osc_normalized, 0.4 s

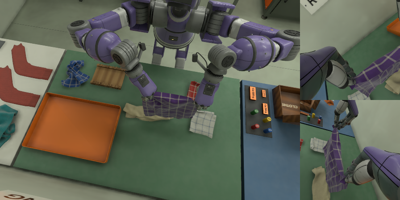R 484 -72 310, -4 -4 -100, 57 82 -5, 0, tips 14 42 125, 21 53 126, 4 47 125, -13 47 122. L 484 138 311, -8 1 -100, -99 8 8, 0, tips 15 -37 125, 22 -50 126, 4 -51 126, -13 -47 122. Base. Camera 780 -17 971, -37 -5 -93, -19 98 2

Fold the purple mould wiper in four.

[-0.019, -0.011, -0.013, 0.000, 0.000, -0.188, 1.00, 0.000, 0.000, 0.000, 0.000, 0.000, 0.000, 0.000, 0.000, 0.000, 0.000, 0.000, 0.000, -0.020, 0.001, -0.015, 0.000, 0.000, 0.000, 1.00, 0.000, 0.000, 0.000, 0.000, 0.000, 0.000, 0.000, 0.000, 0.000, 0.000, 0.000, 0.000, 0.000, 0.000, 0.000]
